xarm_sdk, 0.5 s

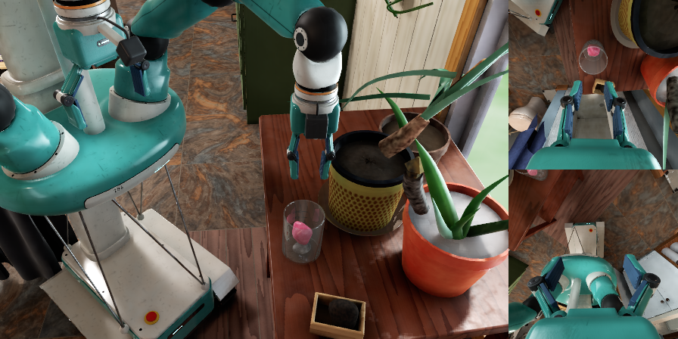R 417 -117 374, 0 0 -100, 0 -100 0, 96. L 625 97 231, 5 -6 -100, 77 64 0, 38. Camera 910 -362 711, -50 55 -67, 75 66 -2
right.set_servo_cartesian([417.2, -117.2, 374.3, -180.0, 0.1, 0.0])
right.set_gripper_position(850)
left.set_servo_cartesian([624.6, 97.4, 230.8, 179.9, 4.3, 129.9])
left.set_gripper_position(333)

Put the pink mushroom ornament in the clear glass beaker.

right.set_servo_cartesian([417.0, -117.2, 374.4, -180.0, 0.0, 0.0])
left.set_servo_cartesian([624.4, 96.8, 237.4, 179.9, 4.2, 129.9])
